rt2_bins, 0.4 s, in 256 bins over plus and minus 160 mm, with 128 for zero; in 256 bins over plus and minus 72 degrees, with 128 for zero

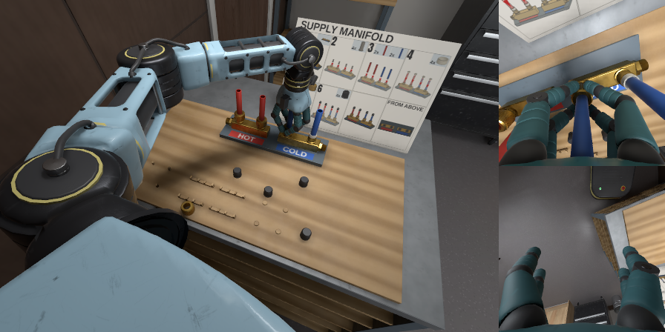R 447 -320 360, 0 0 -100, 0 100 0, 112, tips 19 -66 131, 19 66 131, -19 66 131, -19 -66 131. L 544 317 87, 0 0 -100, 2 -100 0, 5, tips 19 10 129, 19 -11 130, -19 -8 130, -19 9 130. Base. Head 44 53. Camera 107 51 563, 43 42 -80, 69 -72 0

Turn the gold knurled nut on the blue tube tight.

0 128 128 128 128 128 128 0 128 128 128 128 128 128 128 128 128 128 128 128 128 128 128 128 127 92 255 128 128 128 128 128 128 128 128 128 128 128 128 128 128 128 128 128
